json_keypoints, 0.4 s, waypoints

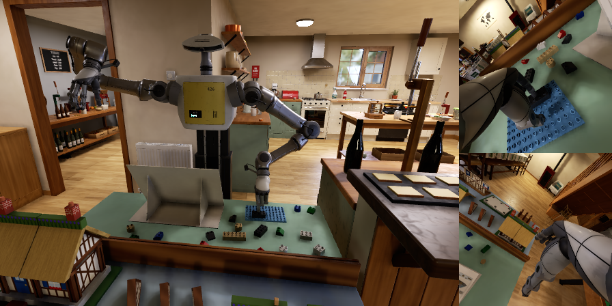R 451 -385 531, 0 0 -100, 100 0 0, 104, tips 9 -10 133, 25 112 135, 7 113 135, -11 113 131. L 306 302 41, 4 0 -100, -100 -4 -4, 28, tips 14 -20 134, 17 -82 137, 7 -47 80, -11 -43 71. Base. Camera 1329 291 637, -94 -12 -30, -13 99 0
{"right": {"points": [451.0, -385.1, 650.5, 389.0, -385.0, 530.6, 512.7, -384.9, 530.4], "thumb": [8.8, -10.0, 133.1], "index": [24.9, 112.3, 134.9], "middle": [6.5, 112.7, 135.3], "ring": [-11.4, 113.1, 131.3]}, "left": {"points": [301.3, 302.1, 161.3, 282.2, 301.2, 40.4, 330.2, 303.0, 42.4], "thumb": [13.6, -20.2, 133.7], "index": [16.9, -82.0, 136.6], "middle": [6.7, -47.0, 80.1], "ring": [-11.0, -43.2, 70.9]}, "base": [0.0, 0.0, 0.000]}

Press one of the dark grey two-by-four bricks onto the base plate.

{"right": {"points": [452.3, -384.1, 649.6, 390.3, -384.2, 529.7, 514.0, -384.1, 529.5], "thumb": [8.8, -9.9, 133.1], "index": [24.9, 112.2, 134.9], "ring": [-11.4, 113.0, 131.4]}, "left": {"points": [347.8, 308.4, 191.4, 320.6, 298.3, 71.9, 371.2, 316.4, 70.9], "thumb": [12.7, -17.4, 133.7], "index": [16.8, -85.5, 135.6], "middle": [6.6, -47.4, 79.8], "ring": [-11.0, -43.1, 70.9]}, "base": [0.8, -0.8, -0.001]}
